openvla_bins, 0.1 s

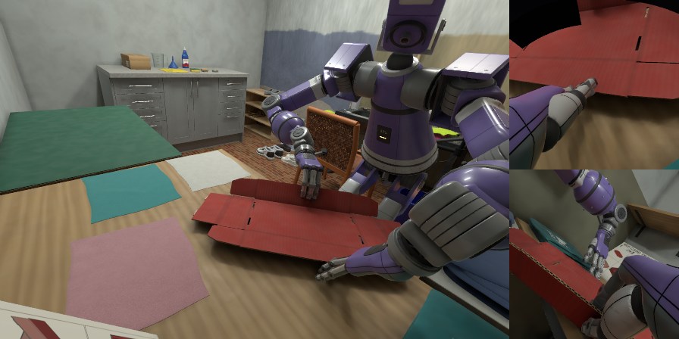R 169 79 695, -10 99 -11, 7 -11 -99, 0, tips 16 40 124, 20 53 126, 4 51 124, -12 49 121. L 211 232 404, 15 96 22, 58 9 -81, 27, tips 56 -104 75, 22 -139 102, 4 -153 102, -17 -144 100. Base. Camera 406, 8 -88 -46

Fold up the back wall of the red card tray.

128 128 128 128 128 128 1 128 128 128 128 128 128 128 128 128 128 128 128 128 128 128 128 128 128 80 128 128 128 129 127 127 128 128 128 128 128 128 128 128 128
